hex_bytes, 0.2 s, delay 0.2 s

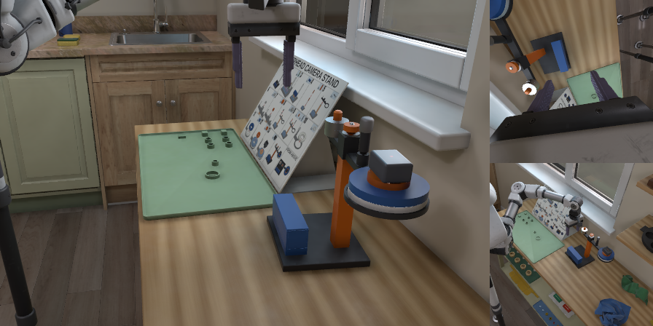R 32 168 759, 2 100 -1, -99 2 -11, 70. Base. Camera 492, 0 39 92, 100 -1 0

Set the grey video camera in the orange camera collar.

7F080F8348008008005C5800800800
